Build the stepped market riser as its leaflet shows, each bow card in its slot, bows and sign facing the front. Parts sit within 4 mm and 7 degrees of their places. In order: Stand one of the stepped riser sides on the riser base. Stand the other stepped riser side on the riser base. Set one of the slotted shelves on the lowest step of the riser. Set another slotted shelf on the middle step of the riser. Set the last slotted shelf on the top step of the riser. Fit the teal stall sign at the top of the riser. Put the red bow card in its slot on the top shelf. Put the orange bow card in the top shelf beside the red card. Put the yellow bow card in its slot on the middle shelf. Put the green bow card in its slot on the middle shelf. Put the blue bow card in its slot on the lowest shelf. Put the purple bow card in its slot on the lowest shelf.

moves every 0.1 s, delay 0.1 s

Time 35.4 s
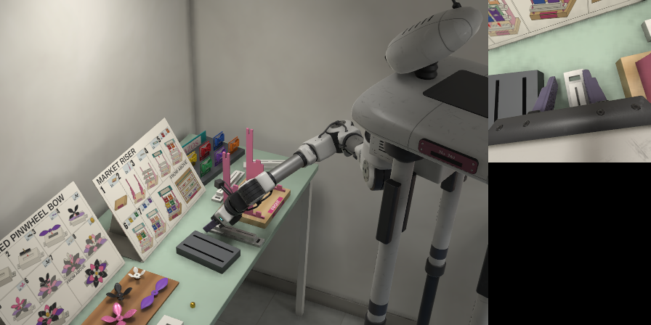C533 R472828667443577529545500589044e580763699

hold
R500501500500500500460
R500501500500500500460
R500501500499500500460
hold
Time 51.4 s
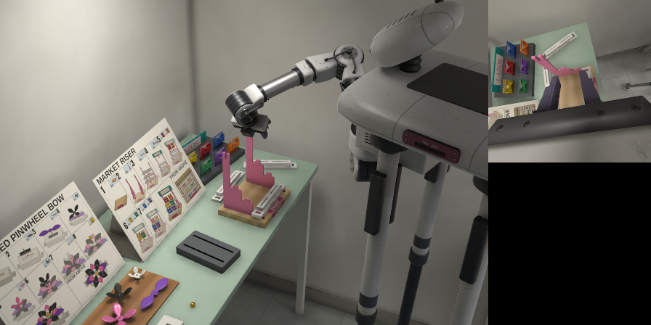C533 R510765708526577558591501458033e579701705

B560488512
B560488512
B557489511
B550490510
B540492508
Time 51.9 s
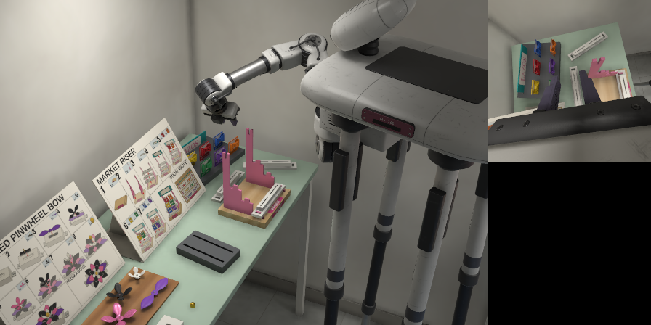C533 R485765729524577559592500462033e554701729

B529494506
B516497503
hold
hold
hold
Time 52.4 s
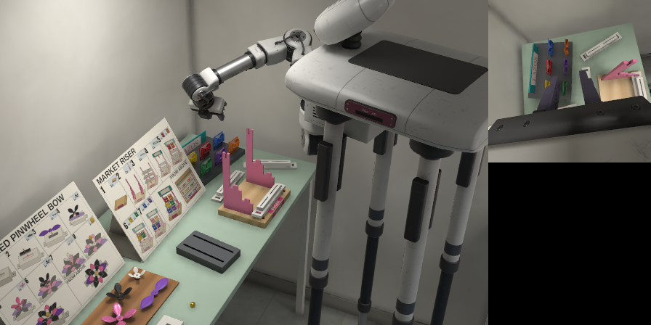C533 R477765735523577559593500463033e544701739

hold
hold
hold
hold
R493491505500497500511
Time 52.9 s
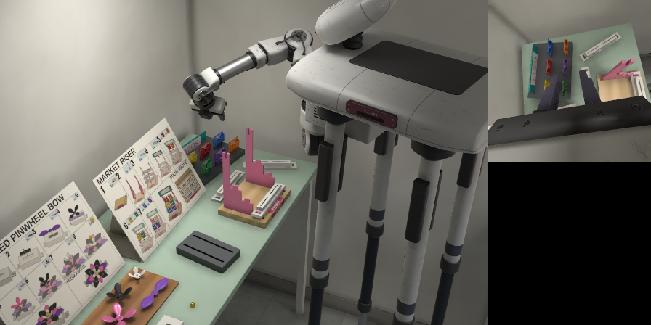C533 R477765735523577560593501463033e544701739

R487482511500493500500
R486477517499486500500
R489477522498479500500
R494480524499475501500
R500485522499473501500e542511506
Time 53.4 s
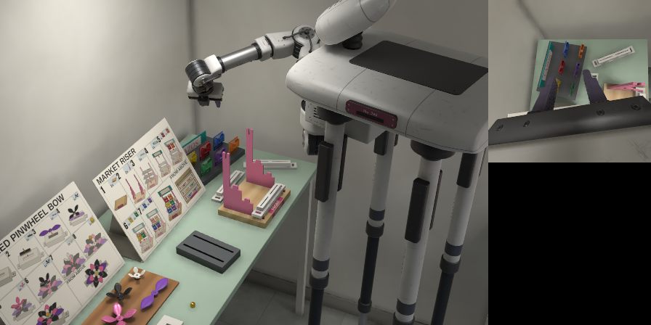C533 R471755743508578562599500487044e549698738

R505491520499473500500e546525510
R509496519498474500500e548526507
R512501517498474500500
R514505515499473500500
R515510512499473500500
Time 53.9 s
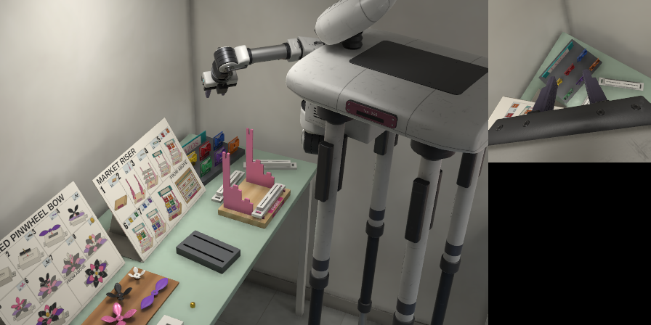C533 R476752754478580556593500536044e574708741

R514513509499474499500
R513516506499474499500
R513518503499474499500
R513520501499473499500
R512522500499473499500
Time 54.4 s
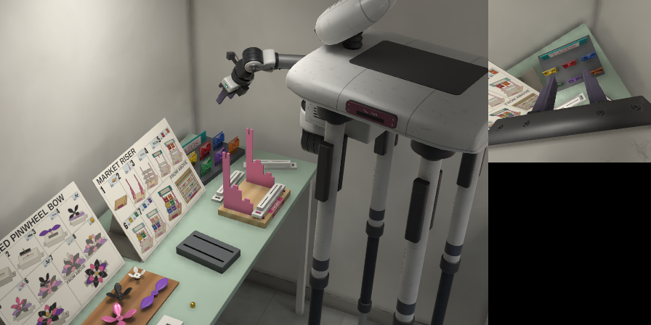C533 R483760757456581538565500576044e597723737

R511523499499474499500
R510523497499474499500
R509523496499473498500
R508524496499473498500
R508524495500473499500
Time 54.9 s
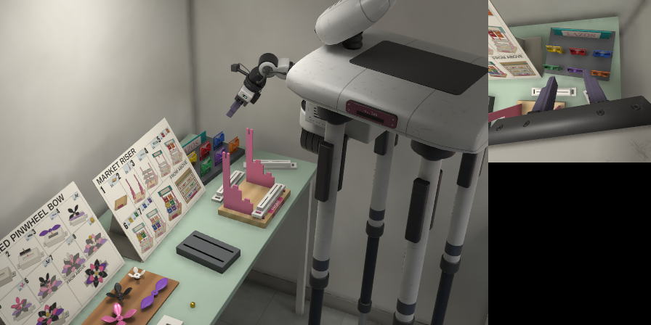C533 R489772756445583511520500598044e608739732

R507524494500473499500
R507524493500474498500
R506525493500474498500
R505525493501473499500
R505524492501473499500
